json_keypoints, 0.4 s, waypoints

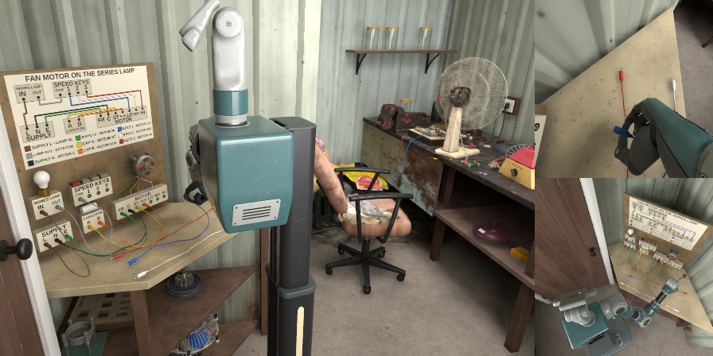R 69 -649 880, 59 -18 -78, -80 -18 -57, 2, tips 18 34 106, 19 57 108, 7 45 63, -10 43 56, -22 42 51. Base. Camera 248 788 1520, -31 -88 -35, -94 34 0
{"arm": {"points": [-1.9, -627.4, 973.6, 78.1, -647.0, 885.7, 60.7, -650.9, 873.4], "thumb": [17.8, 34.4, 105.9], "index": [18.6, 56.6, 107.6], "middle": [6.6, 45.3, 63.4], "ring": [-10.4, 43.2, 55.9], "little": [-21.8, 41.6, 51.1]}, "base": [0.0, 0.0, 0.000]}

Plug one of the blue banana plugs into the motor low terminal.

{"arm": {"points": [78.7, -675.6, 943.5, 175.4, -671.3, 871.9, 163.1, -678.7, 857.6], "thumb": [17.9, 39.3, 103.8], "index": [19.7, 50.7, 104.8], "middle": [6.6, 45.3, 62.4], "ring": [-10.6, 43.5, 55.6], "little": [-21.2, 40.8, 51.4]}, "base": [-0.1, 0.1, 0.000]}
